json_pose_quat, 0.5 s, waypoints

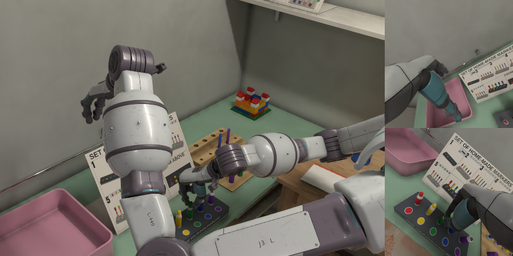R 622 98 116, 0 -1 -100, 99 12 0, 0, tips 22 42 153, 25 69 155, 9 56 78. L 752 316 465, 0 0 -100, -100 0 0, 119, tips 22 14 152, 30 -130 154, 6 -130 154. Base. Camera 22 889 1050, 52 -67 -54, -77 -64 6
{"right": {"position": [0.622, 0.098, 0.116], "rotation": [0.005, 0.663, 0.749, -0.002], "gripper": 0.000, "thumb": [0.022, 0.042, 0.153], "index": [0.025, 0.069, 0.155], "middle": [0.009, 0.056, 0.078]}, "left": {"position": [0.752, 0.316, 0.465], "rotation": [0.001, 0.707, -0.707, -0.001], "gripper": 0.119, "thumb": [0.022, 0.014, 0.152], "index": [0.030, -0.130, 0.154], "middle": [0.006, -0.130, 0.154]}, "base": [0.000, 0.000, 0.000]}

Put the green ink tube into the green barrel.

{"right": {"position": [0.622, 0.098, 0.112], "rotation": [0.005, 0.663, 0.749, -0.001], "thumb": [0.022, 0.044, 0.151], "index": [0.025, 0.068, 0.154]}}
